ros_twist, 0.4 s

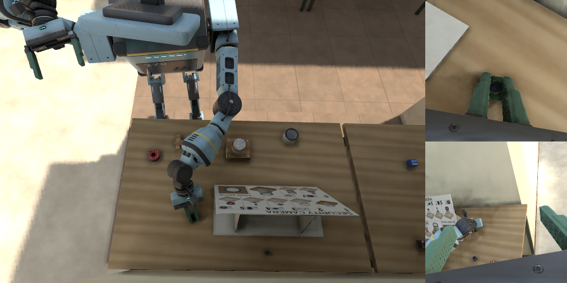R 381 -269 453, 92 22 -33, 19 -98 -10, 110. L 767 45 18, 67 13 -73, 19 -98 0, 16. Base. Camera 903 77 1016, -40 7 -91, 13 99 2

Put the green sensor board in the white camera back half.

right_twist: {linear: {x: 0.000, y: 0.000, z: 0.000}, angular: {x: 0.00, y: 0.00, z: 0.00}}
right_gripper: {position: 0.110}
left_twist: {linear: {x: -0.028, y: 0.011, z: 0.071}, angular: {x: 0.00, y: 0.00, z: -0.07}}
left_gripper: {position: 0.011}
cmd_vel: {linear: {x: 0.000, y: 0.000}, angular: {z: 0.000}}
